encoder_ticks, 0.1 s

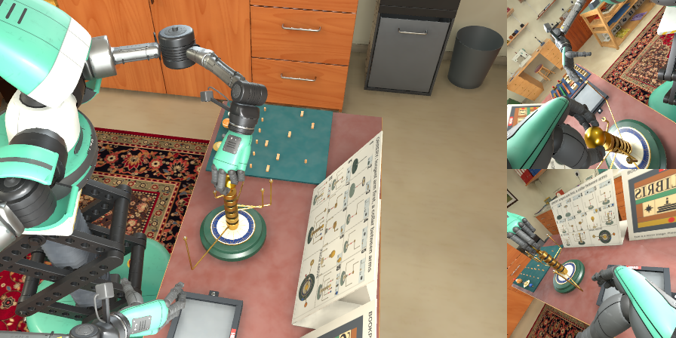R joints 107 133 -106 128 -45 58 -173, 295 -336 924, -8 87 -48, 96 -5 -27, 96, tips 15 -12 123, 21 106 124, 4 106 125, -13 107 122, -28 104 102. L joints 102 13 -80 76 118 -79 -57, 467 -99 972, 2 1 -100, 50 87 1, 28, tips 17 -23 124, 24 -65 125, 7 -67 125, -10 -42 56, -22 -42 51. Torso joints 189. Base. Camera 492 -870 1869, 3 67 -74, 100 -7 -2
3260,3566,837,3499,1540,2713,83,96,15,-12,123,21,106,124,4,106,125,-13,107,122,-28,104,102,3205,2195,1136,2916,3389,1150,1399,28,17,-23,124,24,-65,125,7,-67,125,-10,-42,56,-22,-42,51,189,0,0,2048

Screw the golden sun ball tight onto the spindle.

3261,3563,835,3495,1540,2713,82,96,15,-12,123,21,106,124,4,106,125,-13,107,122,-28,104,102,3205,2059,1152,2708,3424,939,1093,13,14,-38,120,23,-56,123,6,-60,122,-10,-43,55,-21,-41,52,190,0,0,2048
